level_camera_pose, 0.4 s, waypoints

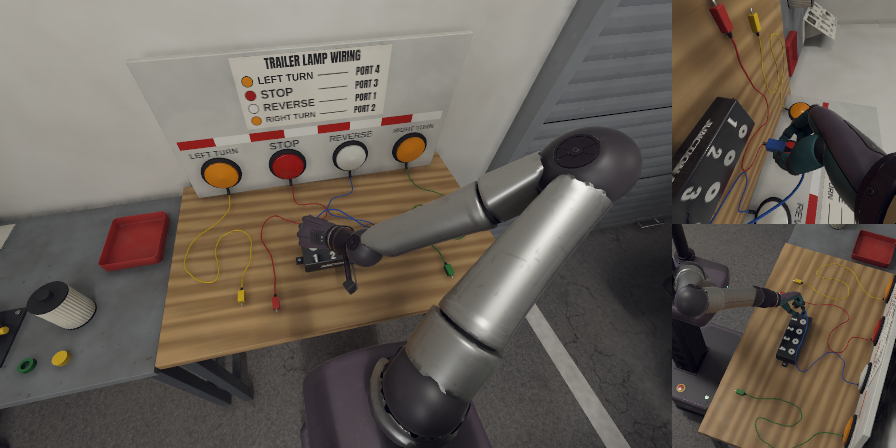R -54 629 469, 0 64 77, -100 1 0, 4, tips 16 34 124, 16 61 125, 7 45 63, -10 42 56, -22 42 51. Base. Camera 759, 0 79 62, 100 0 0
R486657367500564577400501500004t500500500i500500500m500500500r500500500l500500500 B500500500

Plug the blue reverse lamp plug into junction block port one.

R484666367501562579400500501000t502523491i505476490l501500500
